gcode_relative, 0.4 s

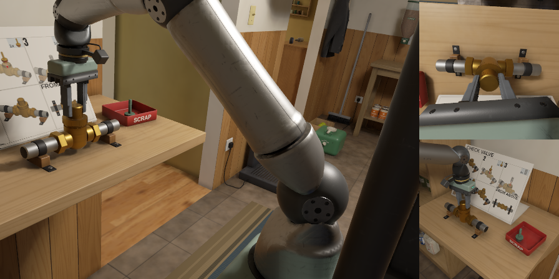R 627 20 994, 0 0 -100, -14 99 0, 35. Camera -68 549 1297, 47 -80 -38, -83 -54 12

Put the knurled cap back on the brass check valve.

G91 G1 X0.4 Y-0.6 Z-0.4 A0.0 B0.0 C-15.8 S46.4
